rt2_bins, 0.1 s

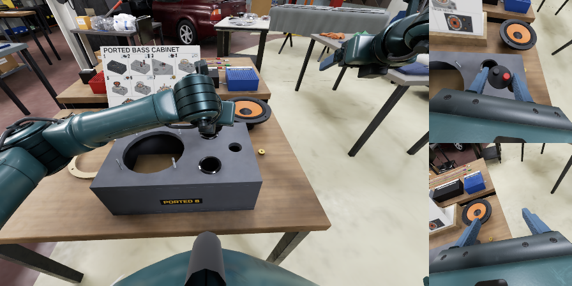R 552 -346 378, 82 -12 -56, -15 -99 -1, 90. L 507 -19 259, 72 -16 -67, -21 -98 0, 51. Base. Head -2 43. Camera 112 -4 533, 74 -3 -68, -4 -100 0

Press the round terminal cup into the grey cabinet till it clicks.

0 128 128 128 128 128 128 46 128 128 128 128 128 128 160 129 126 128 128 128
